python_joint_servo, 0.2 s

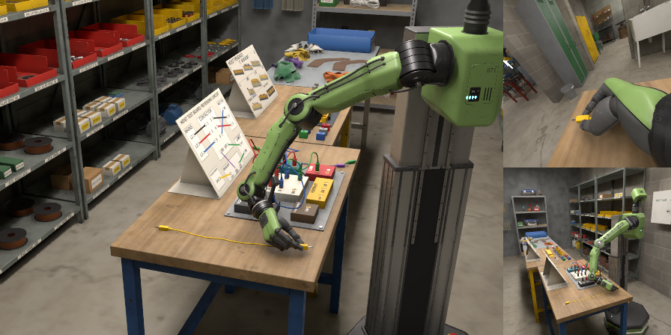R joints -47 51 51 68 106, 146 -477 828, 34 77 -54, 92 -40 0, 2, tips 14 34 124, 16 57 126, 6 45 63, -10 42 56. Torso joints 778. Base. Camera 1531 -817 1676, -91 13 -40, 14 99 1
arm.servo_j([-0.814, 0.895, 0.886, 1.185, 1.841])
arm.gripper.move(0.002)
arm.move_thumb(0.014, 0.034, 0.124)
arm.move_index(0.016, 0.057, 0.126)
arm.move_middle(0.006, 0.045, 0.063)
arm.move_ring(-0.010, 0.042, 0.056)
torso.move(0.778)
base.move(0.000, 0.000, 0.000)

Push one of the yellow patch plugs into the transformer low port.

arm.servo_j([-0.816, 0.900, 0.887, 1.217, 1.865])
arm.gripper.move(0.000)
arm.move_thumb(0.016, 0.045, 0.121)
arm.move_index(0.018, 0.045, 0.121)
arm.move_ring(-0.010, 0.042, 0.057)
